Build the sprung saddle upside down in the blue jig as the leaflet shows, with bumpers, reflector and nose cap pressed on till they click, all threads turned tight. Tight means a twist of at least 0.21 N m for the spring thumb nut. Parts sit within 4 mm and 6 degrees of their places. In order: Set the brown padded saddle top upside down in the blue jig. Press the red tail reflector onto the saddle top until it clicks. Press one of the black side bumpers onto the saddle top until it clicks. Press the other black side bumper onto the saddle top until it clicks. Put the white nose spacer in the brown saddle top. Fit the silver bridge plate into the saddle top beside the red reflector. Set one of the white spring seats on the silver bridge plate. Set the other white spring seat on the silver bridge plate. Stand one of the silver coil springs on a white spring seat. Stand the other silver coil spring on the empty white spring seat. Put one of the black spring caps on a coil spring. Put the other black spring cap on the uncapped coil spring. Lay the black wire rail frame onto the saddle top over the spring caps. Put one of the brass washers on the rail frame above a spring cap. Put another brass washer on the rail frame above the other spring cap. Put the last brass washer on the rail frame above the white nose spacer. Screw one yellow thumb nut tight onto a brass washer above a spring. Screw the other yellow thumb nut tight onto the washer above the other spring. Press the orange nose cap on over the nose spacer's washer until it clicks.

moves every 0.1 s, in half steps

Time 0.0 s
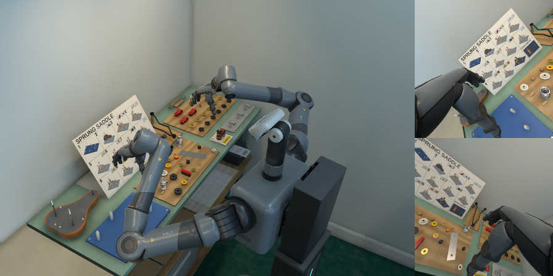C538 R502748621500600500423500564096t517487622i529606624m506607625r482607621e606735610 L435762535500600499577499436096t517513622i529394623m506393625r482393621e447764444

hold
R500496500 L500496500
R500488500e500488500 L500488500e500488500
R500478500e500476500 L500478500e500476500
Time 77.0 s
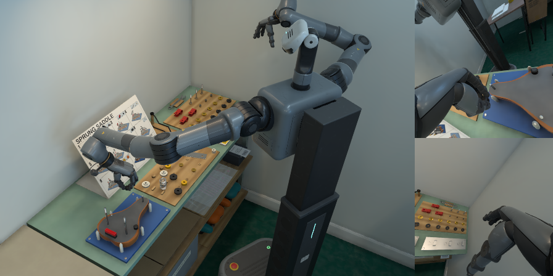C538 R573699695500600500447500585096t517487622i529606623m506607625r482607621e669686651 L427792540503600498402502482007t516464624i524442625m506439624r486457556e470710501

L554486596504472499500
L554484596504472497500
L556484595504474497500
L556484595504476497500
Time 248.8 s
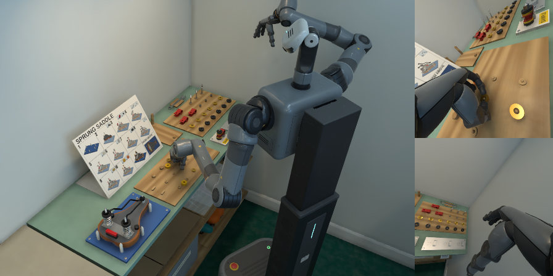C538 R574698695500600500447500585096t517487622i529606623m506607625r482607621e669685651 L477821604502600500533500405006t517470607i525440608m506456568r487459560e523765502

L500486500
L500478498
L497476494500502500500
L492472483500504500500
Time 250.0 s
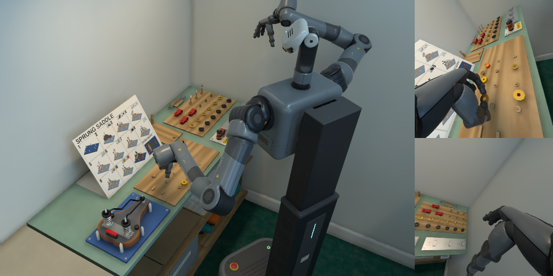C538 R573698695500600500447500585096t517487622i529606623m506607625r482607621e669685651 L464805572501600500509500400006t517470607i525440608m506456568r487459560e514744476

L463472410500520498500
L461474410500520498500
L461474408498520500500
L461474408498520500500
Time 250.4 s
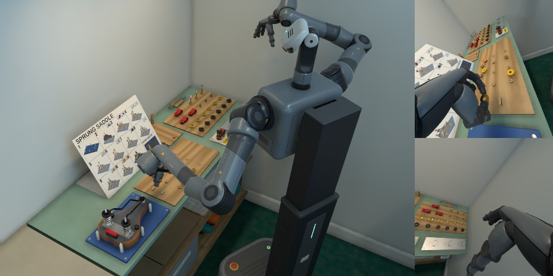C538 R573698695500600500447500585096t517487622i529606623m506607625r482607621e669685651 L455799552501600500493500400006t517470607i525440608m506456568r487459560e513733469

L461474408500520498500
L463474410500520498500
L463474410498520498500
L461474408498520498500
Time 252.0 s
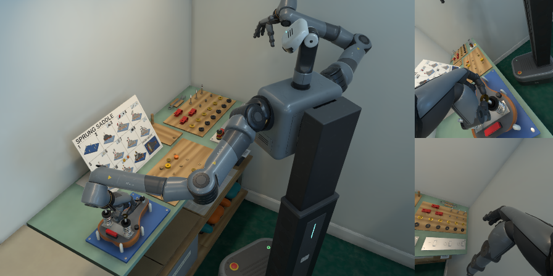C538 R573698695500600500447500585096t517487622i529606623m506607625r482607621e669685651 L431787494501600499451500413006t517470607i525440608m506456568r487459560e501723470

L500502500
hold
hold
hold
L502504500495500497500
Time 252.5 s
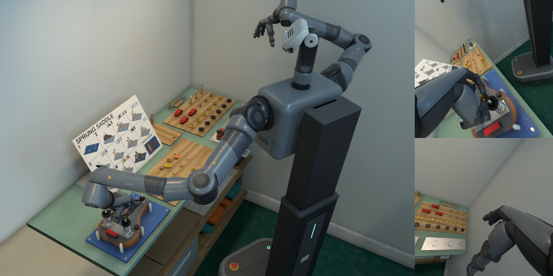C538 R573698695500600500447500585096t517487622i529606623m506607625r482607621e669685651 L431787494501600499452499413006t517470607i525440608m506456568r487459560e501723470

L502506500493500493500
L500508502495500495500e489492506
L500508502498500498500
L500504500
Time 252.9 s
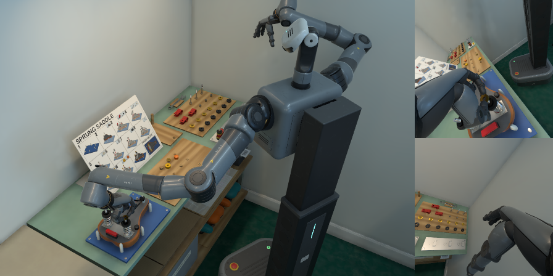C538 R573698695500600500447500585096t517487622i529606623m506607625r482607621e669685651 L431789494504600495451498413006t517470607i525440608m506456568r487459560e499722471

L500502500t502498499
hold
L500500500
hold
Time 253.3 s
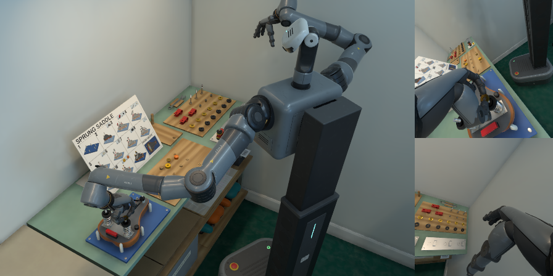C538 R573698695500600500447500585096t517487622i529606623m506607625r482607621e669685651 L431789494504600495451498413006t518471607i525440609m506456568r487459560e499722471

hold
L500508500
L500516498498500498500
L500516498
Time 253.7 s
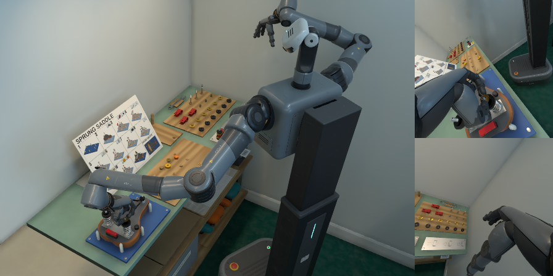C538 R574698695500600500447500585096t517487622i529606623m506607625r482607621e669685651 L431791494505600494451498413006t518471607i525440609m506456568r487459560e498722472

L500512500t500498499i500503499
Lt500499500i500501500
Lt500501500i500499500
L500500500t500502500
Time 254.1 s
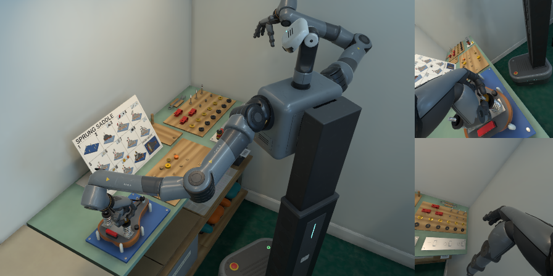C538 R573698695500600500447500585096t517487622i529606623m506607625r482607621e669685651 L431792494505600494451498413007t518471607i525439609m506456568r487459560e498723473

Lt500503500i500498500
Lt500503500i500496500
Lt500504500i501493500m500500503r500501503
Lt500502500m500500505r500501505
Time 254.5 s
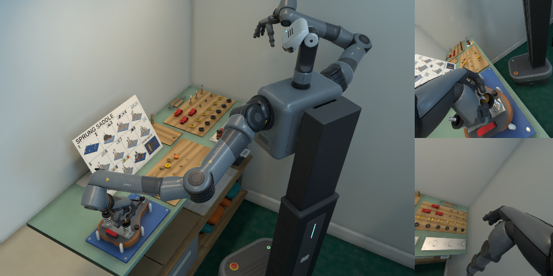C538 R573698695500600500447500585096t517487622i529606623m506607625r482607621e669685651 L431792494505600494451497413013t518475607i526434609m506456569r487459561e498723473

Lm500500506r500501505
Lr500500504
hold
Lm500500501
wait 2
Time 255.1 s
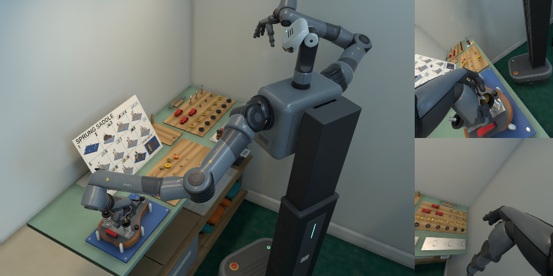C538 R573698695500600500447500585096t517487622i529606623m506607625r482607621e669685651 L431792494505600494451497413015t518476607i526432609m506456575r487460566e498723473

L500478502t499503500i500497500
L505460507
L518460528
L531472550502500500500t500501500
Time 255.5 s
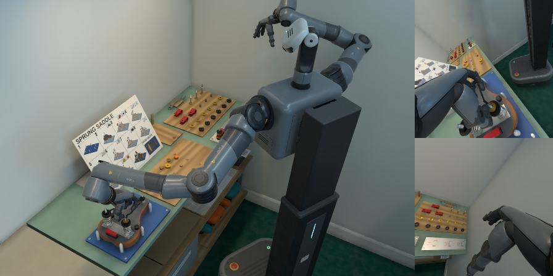C538 R573698695500600500447500585096t517487622i529606623m506607625r482607621e669685651 L433785498505600494451497413019t517478607i526429609m506456575r487460566e500721470

L540494571
L546514585502500502500e527512488
L549524588e523510491
L551526590
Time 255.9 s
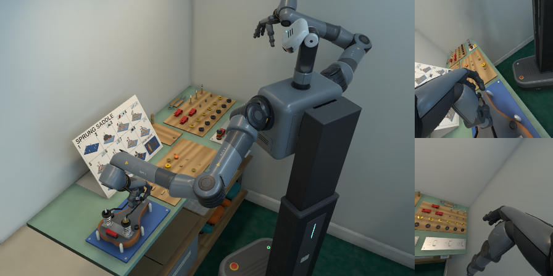C538 R573698695500600500447500585096t517487622i529606623m506607625r482607621e669685651 L444788516504600495451497413019t517479607i526429609m506456575r487460566e506723467

L550526588502500500500
L550524588
L551524590504500501500
L551524590
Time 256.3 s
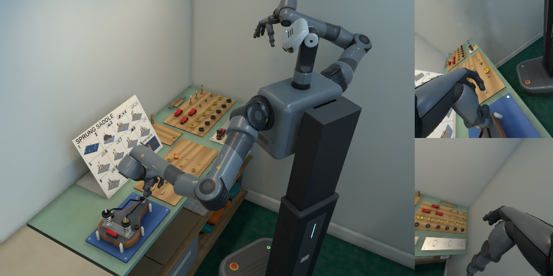C538 R574698695500600500447500585096t517487622i529606623m506607625r482607621e669685651 L455794536503600496451498413019t517479607i526429609m506456575r487460566e508727468

L551524588e495514509
L550524588502500502500e490514514
L551524590e488520518
L551524590e485524522
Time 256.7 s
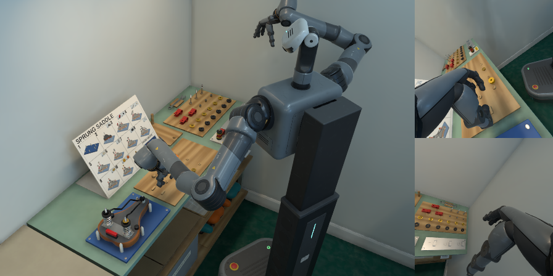C538 R573698695500600500447500585096t517487622i529606623m506607625r482607621e669685651 L466799556503600497451498413019t517479607i526429609m506456575r487460566e506731471

L550524588502500502500
L548524586
L550524588504500501500
L551524590
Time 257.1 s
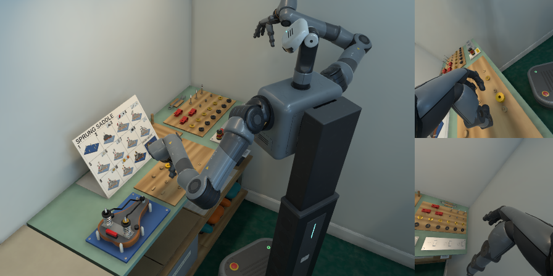C538 R573698695500600500447500585096t517487622i529606623m506607625r482607621e669685651 L477805575502600498451499413019t517479607i526429609m506456575r487460566e501737479

L550522586
L548522584
L543522577502500502500
L535520564
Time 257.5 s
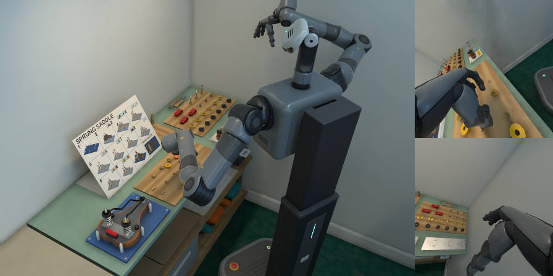C538 R573698695500600500447500585096t517487622i529606623m506607625r482607621e669685651 L487810593501600498451499413019t517479607i526429609m506456575r487460566e498746490

L524524539
L513524518
L505518505
L500510502
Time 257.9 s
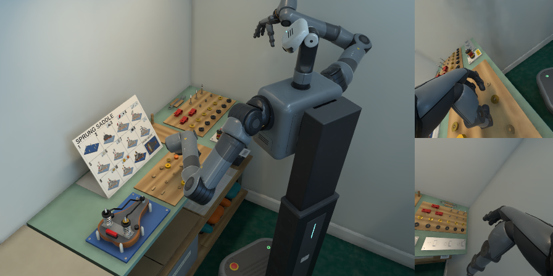C538 R573698695500600500447500585096t517487622i529606623m506607625r482607621e669685651 L490814597501600499451500413019t517479607i526429609m506456575r487460566e498750494

L500504500
hold
hold
hold
L507510495502500500500
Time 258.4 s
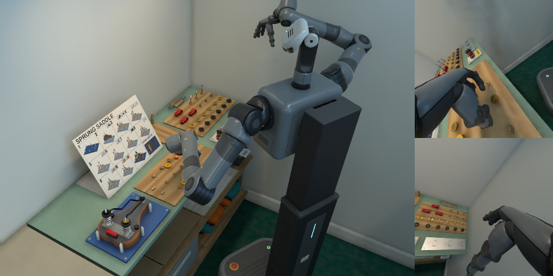C538 R573698695500600500447500585096t517487622i529606623m506607625r482607621e669685651 L490814597501600499451500413019t517479607i526429609m506456575r487460566e499750494

L515520492
L515522492
L511520494
L506518497
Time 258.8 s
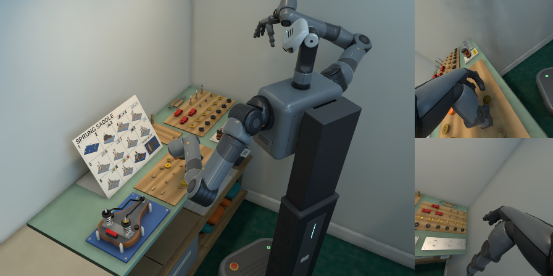C538 R574698695500600500447500585096t517487622i529606623m506607625r482607621e669685651 L493819596501600500451501413019t517479607i526429609m506456575r487460566e501751493

L502516500
L500510500
hold
hold
Lt500497500i500503500
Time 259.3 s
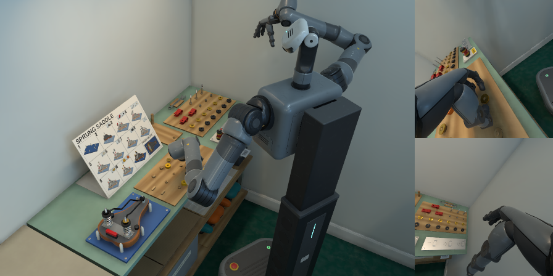C538 R573698695500600500447500585096t517487622i529606623m506607625r482607621e669685651 L493821596501600500451501413019t517479607i526429609m506456575r487460566e501751494

Lt500495500i499505500
hold
Li499505500
Lt500498500i499505500
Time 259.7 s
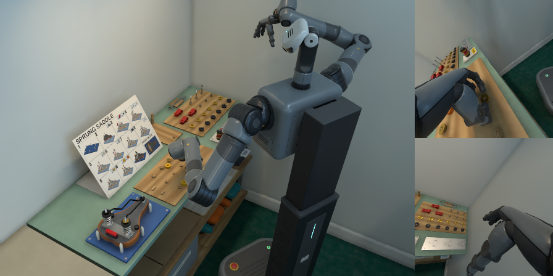C538 R573698695500600500447500585096t517487622i529606623m506607625r482607621e669685651 L493821596501600500451501413011t517474607i526435609m506456575r487460566e501751494

Li499505500
Lt500498500i499505500
Lt500497500i499505500
Lt500496500i499505500
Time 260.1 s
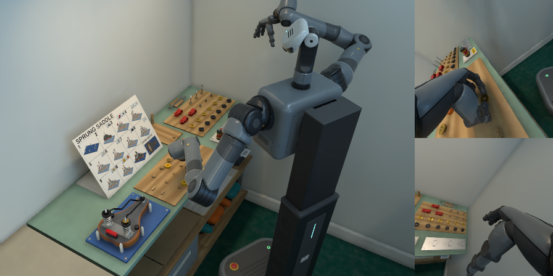C538 R574698695500600500447500585096t517487622i529606623m506607625r482607621e669685651 L493821596501600500451501413007t517472608i525440609m506456575r487460566e501751494

Lt500500499i500501499
Lt501498499i500503498m500500499r500500499
Lt501497498m500500497r500500497
Lt501496499i500504498
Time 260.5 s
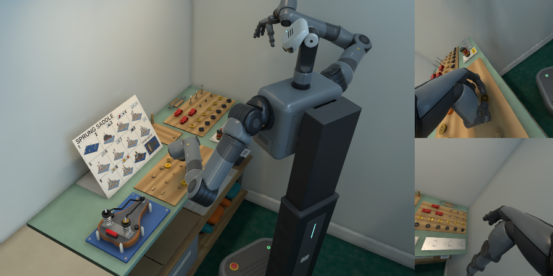C538 R573698695500600500447500585096t517487622i529606623m506607625r482607621e669685651 L493821596501600500451501413006t517471607i525441609m506456573r487459564e501751494

Lm500500497r500500497
Lm500500497r500500497
Lm500500497
Lm500500497r500499498
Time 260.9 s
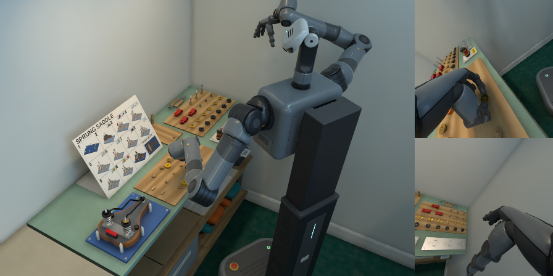C538 R574698695500600500447500585096t517487622i529606623m506607625r482607621e669685651 L493821596501600500451501413006t517471608i525441609m506456569r487459561e501751494

L500500500
L500492500
L500484500
L500478500
